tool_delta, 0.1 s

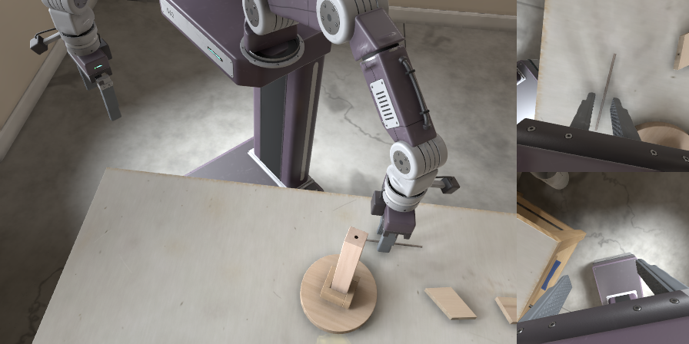R -349 756 790, 0 100 0, -60 0 80, 110. L 251 845 484, 0 100 0, -14 0 -99, 28. Camera 861, 0 79 61, 100 0 0

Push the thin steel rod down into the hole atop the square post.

R500500500500500500500 L500500504500500500500
